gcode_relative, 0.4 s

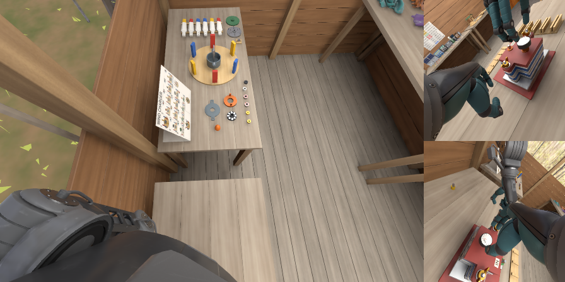R -318 -290 203, 0 1 -100, 88 48 0, 51, tips 15 14 124, 24 80 126, 6 80 125, -10 40 66. L -175 -206 146, 0 1 -100, 2 100 1, 18, tips 17 -24 107, 17 -70 108, 6 -43 74, -10 -40 66. Base. Camera 208 24 997, 30 15 -94, 44 -90 0

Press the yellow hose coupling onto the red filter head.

T1 G91 G1 X0.0 Y0.0 Z0.0 A0.0 B0.0 C0.0 S51.1
T2 G91 G1 X0.0 Y0.0 Z0.0 A0.0 B0.0 C0.0 S17.9
M100 (base) -0.1 -0.1 -1.9
